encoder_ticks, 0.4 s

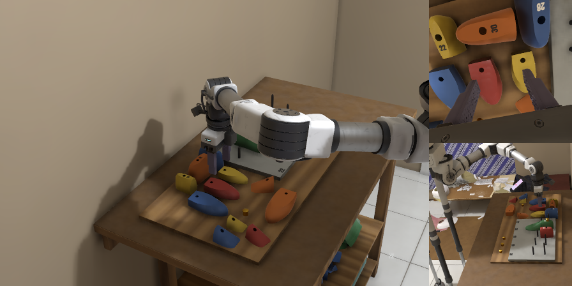R joints -46 102 101 96 80 76 -44, 783 -10 86, 4 -1 -100, -6 -100 0, 62. Torso joints 631. Base. Camera 199 1065 928, 41 -74 -54, -89 -46 -4
1528,3209,3203,3137,2961,2912,1544,62,631,0,0,2048

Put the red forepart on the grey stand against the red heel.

1502,3193,3221,3121,2958,2918,1590,62,631,0,0,2048
